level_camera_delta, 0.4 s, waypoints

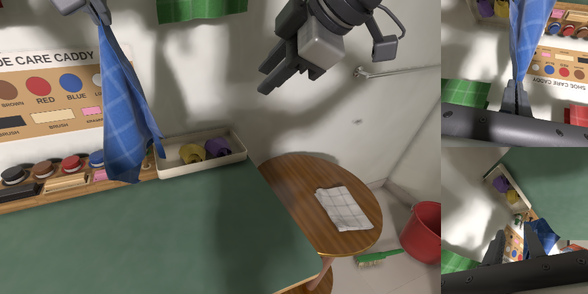R 77 120 354, -42 77 47, -12 47 -88, 34. L -174 31 362, -14 66 74, -98 1 -19, 2. Base. Head -10 37. Camera 1264, 0 60 80, 100 0 0

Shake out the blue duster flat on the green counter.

R472531479505513525500 L477500494499483501501 B500500500 E500500
